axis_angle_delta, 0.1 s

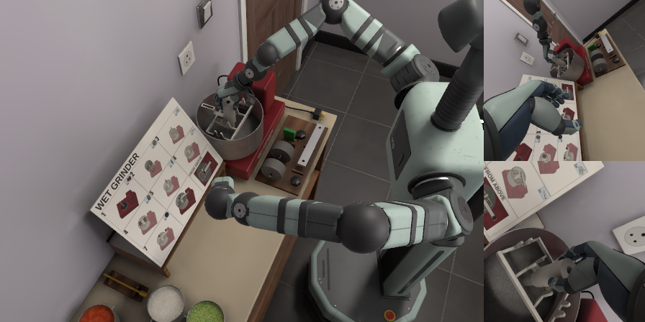R 616 -263 1038, -1 -2 -100, 99 -11 -1, 33, tips 13 16 104, 18 60 105, 4 63 105, -10 56 103. L 564 150 1146, 1 0 -100, -17 98 0, 45, tips 12 -11 104, 18 -68 106, 3 -68 105, -10 -69 102. Base. Camera 450 640 2085, 8 -55 -83, -100 -9 -4

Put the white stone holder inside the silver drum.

right position: -0.1 0.0 -0.5; rotation: -0.68 -0.73 -0.10 0.1; gripper: 1.8; thumb: 0.1 2.3 -0.6; index: 0.0 -1.3 -0.4; middle: 0.0 -0.7 -0.2; ring: 0.0 -0.2 -0.1
left position: 0.0 0.0 0.0; rotation: -1.00 0.01 0.00 0.1; thumb: 0.0 0.0 0.0; index: 0.0 0.0 0.0; middle: 0.1 0.0 0.0; ring: 0.0 0.0 0.0
base: 0.0 0.0 0.0
